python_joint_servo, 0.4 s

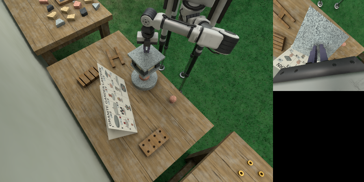R joints -41 109 70 129 -118 -93 69, 531 -165 331, -1 0 -100, -32 95 1, 11. Torso joints 631. Base. Camera 1147 32 1042, -43 -18 -89, -39 92 0
arm.servo_j([-0.710, 1.907, 1.220, 2.250, -2.057, -1.619, 1.209])
arm.gripper.move(0.011)
torso.move(0.631)
base.move(0.000, 0.000, 0.000)

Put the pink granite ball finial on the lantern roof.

arm.servo_j([-0.710, 1.914, 1.200, 2.238, -2.074, -1.634, 1.212])
arm.gripper.move(0.074)
